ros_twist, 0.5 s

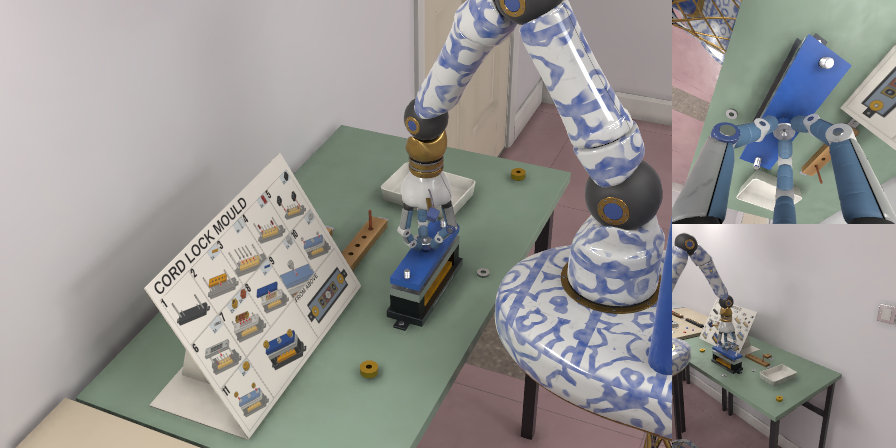R 407 -59 118, 0 0 -100, 100 1 0, 20, tips 0 -16 146, 14 9 146, -17 12 146. Base. Camera -189 1316 1209, 40 -71 -57, -89 -46 -5

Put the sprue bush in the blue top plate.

twist: {linear: {x: 0.001, y: 0.000, z: -0.002}, angular: {x: 0.00, y: 0.00, z: 0.00}}
gripper: {position: 0.025}
thumb: {thumb_x: -0.001, thumb_y: -0.028, thumb_z: 0.012}
index: {index_x: 0.036, index_y: 0.013, index_z: 0.015}
middle: {middle_x: -0.040, middle_y: 0.025, middle_z: 0.020}
cmd_vel: {linear: {x: 0.000, y: 0.000}, angular: {z: 0.000}}
